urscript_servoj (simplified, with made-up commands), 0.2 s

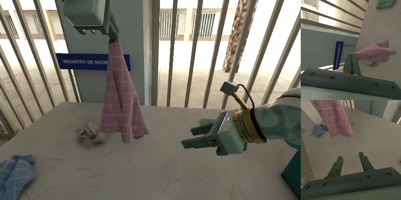R joints 110 55 -84 126 -110 55 4, 518 -78 185, 39 67 -63, 86 -52 -3, 50. L joints 142 31 -77 103 116 -119 19, 564 119 436, 81 -1 -58, -58 0 -81, 2. Torso joints 188. Base. Head 5 28. Camera 228 8 448, 88 8 -47, 9 -100 0
right: servoj([1.9134, 0.9548, -1.4597, 2.1985, -1.9130, 0.9540, 0.0613])
right: rq_move(139)
left: servoj([2.4826, 0.5442, -1.3446, 1.7936, 2.0230, -2.0683, 0.3291])
left: rq_move(251)
set_torso([0.188])
set_base([0.000, 0.000, 0.0000])
set_head([0.0859, 0.4892])

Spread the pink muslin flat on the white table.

right: servoj([1.8611, 0.9437, -1.4413, 2.1481, -1.7941, 0.8722, -0.1302])
left: servoj([2.4833, 0.5446, -1.3445, 1.7945, 2.0228, -2.0685, 0.3299])
left: rq_move(255)
